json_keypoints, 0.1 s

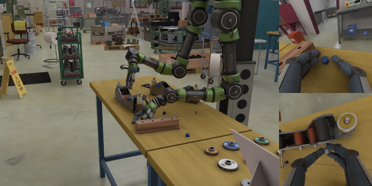R 542 -103 91, 19 36 -91, 23 -92 -32, 5, tips 0 -11 144, 12 11 145, -12 11 146. L 541 302 19, 68 63 -38, 55 -78 -31, 32, tips 0 25 145, 12 -24 146, -12 -24 147. Base. Camera 688 1615 595, -11 -95 -30, -99 12 0
{"right": {"points": [518.7, -146.6, 200.6, 539.2, -92.0, 95.1, 544.9, -114.7, 87.3], "thumb": [0.0, -10.7, 144.2], "index": [11.5, 11.4, 145.3], "middle": [-11.5, 10.7, 146.3]}, "left": {"points": [459.5, 226.3, 65.4, 554.8, 281.7, 11.4, 526.2, 322.1, 27.4], "thumb": [0.0, 25.0, 145.4], "index": [11.5, -24.0, 146.3], "middle": [-11.5, -24.1, 146.7]}, "base": [0.0, 0.0, 0.000]}

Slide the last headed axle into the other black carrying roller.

{"right": {"points": [520.7, -147.9, 199.9, 541.3, -93.5, 94.3, 546.9, -115.7, 86.7], "thumb": [0.0, -11.8, 144.2], "middle": [-11.5, 11.1, 146.3]}, "left": {"points": [459.9, 226.3, 64.9, 552.4, 285.5, 12.1, 529.1, 318.4, 25.2], "thumb": [0.0, 19.9, 145.5], "index": [11.5, -20.1, 146.3], "middle": [-11.5, -19.2, 146.7]}, "base": [-0.1, 0.0, 0.000]}
